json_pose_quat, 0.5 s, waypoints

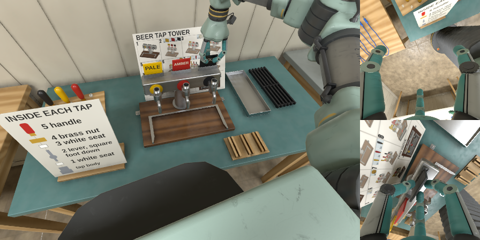R 596 -338 249, 3 1 -100, -99 15 -3, 22, tips 0 -20 147, 16 10 147, -16 10 146. L 364 367 562, 0 0 -100, 0 -100 0, 142, tips 0 82 147, 71 -41 147, -71 -41 147. Base. Head -21 54. Camera 94 -26 649, 54 -21 -81, -35 -94 0
{"right": {"position": [0.596, -0.338, 0.249], "rotation": [0.014, -0.653, 0.757, -0.005], "gripper": 0.022, "thumb": [0.000, -0.020, 0.147], "index": [0.016, 0.010, 0.147], "middle": [-0.016, 0.010, 0.146]}, "left": {"position": [0.364, 0.367, 0.562], "rotation": [0.000, 1.000, 0.000, -0.001], "gripper": 0.142, "thumb": [0.000, 0.082, 0.147], "index": [0.071, -0.041, 0.147], "middle": [-0.071, -0.041, 0.147]}, "base": [0.000, 0.000, 0.000], "head": [-0.360, 0.946]}

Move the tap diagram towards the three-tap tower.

{"right": {"position": [0.569, -0.327, 0.309], "gripper": 0.023, "index": [0.016, 0.010, 0.146], "middle": [-0.017, 0.010, 0.146]}, "left": {"position": [0.364, 0.366, 0.565], "rotation": [0.001, 1.000, 0.000, -0.001], "gripper": 0.109, "thumb": [0.000, 0.065, 0.147], "index": [0.051, -0.029, 0.147], "middle": [-0.051, -0.030, 0.147]}, "head": [-0.359, 0.945]}
